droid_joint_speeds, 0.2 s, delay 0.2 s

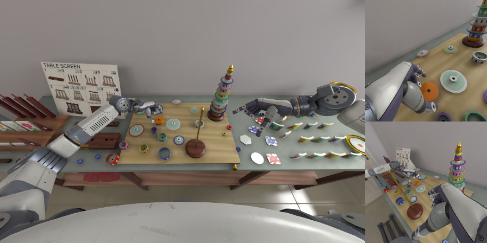R joints 26 87 -30 118 134 -50 -1, 404 -237 242, -35 66 -66, 89 46 -1, 72, tips 15 -12 123, 15 105 124, 7 44 75, -10 40 67, -21 39 60. L joints 41 44 -49 91 74 -51 18, 585 147 54, -17 -45 -88, -94 34 0, 49, tips 15 -3 124, 15 -90 126, 6 -44 74, -10 -40 66, -21 -39 60. Torso joints 675. Base. Head 0 52. Camera 125 0 600, 62 0 -79, 0 -100 0

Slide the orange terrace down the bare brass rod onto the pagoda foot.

[0.00, 0.00, 0.00, 0.00, 0.00, 0.00, 0.00, 0.25, 0.000, 0.000, 0.000, 0.000, 0.000, 0.000, 0.000, 0.000, 0.000, 0.000, 0.000, 0.000, 0.000, 0.000, 0.000, -0.07, -0.04, -0.02, -0.10, 0.00, 0.09, -0.10, 0.58, 0.000, -0.032, 0.000, 0.000, 0.018, 0.000, 0.000, 0.000, -0.007, 0.000, 0.000, -0.007, 0.000, 0.000, 0.000, 0.000, 0.000, 0.000, 0.00, 0.00, 0.00]
